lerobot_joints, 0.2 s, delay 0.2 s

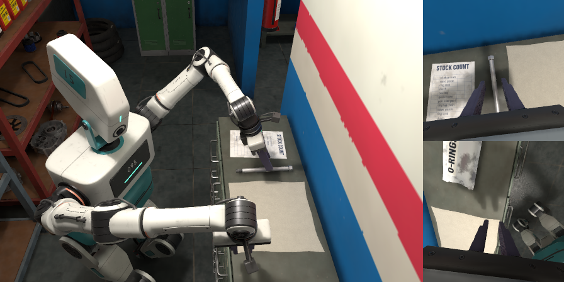R joints 125 7 -127 33 -31 100 -94, 579 -109 85, -2 26 -96, -89 -45 -10, 26. L joints 141 35 -123 94 -73 84 76, 532 249 52, 34 19 -92, 47 -88 0, 42. Torso joints 228. Base. Camera 694 -540 914, -31 65 -70, 90 43 0
{"right_j1.pos": 125.1, "right_j2.pos": 6.9, "right_j3.pos": -126.7, "right_j4.pos": 33.2, "right_j5.pos": -31.0, "right_j6.pos": 99.6, "right_j7.pos": -94.0, "right_grip.pos": 21, "left_j1.pos": 141.2, "left_j2.pos": 35.1, "left_j3.pos": -123.0, "left_j4.pos": 93.6, "left_j5.pos": -72.7, "left_j6.pos": 83.7, "left_j7.pos": 75.8, "left_grip.pos": 33, "t1.pos": 228.3, "forward.pos": 0.0, "left.pos": 0.0, "turn_left.pos": 0.0}

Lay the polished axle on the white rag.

{"right_j1.pos": 125.2, "right_j2.pos": 7.0, "right_j3.pos": -126.6, "right_j4.pos": 33.4, "right_j5.pos": -31.0, "right_j6.pos": 99.5, "right_j7.pos": -94.0, "right_grip.pos": 21, "left_j1.pos": 140.2, "left_j2.pos": 36.0, "left_j3.pos": -123.6, "left_j4.pos": 96.7, "left_j5.pos": -74.0, "left_j6.pos": 82.0, "left_j7.pos": 78.1, "left_grip.pos": 33, "t1.pos": 228.3, "forward.pos": 0.0, "left.pos": 0.0, "turn_left.pos": 0.0}
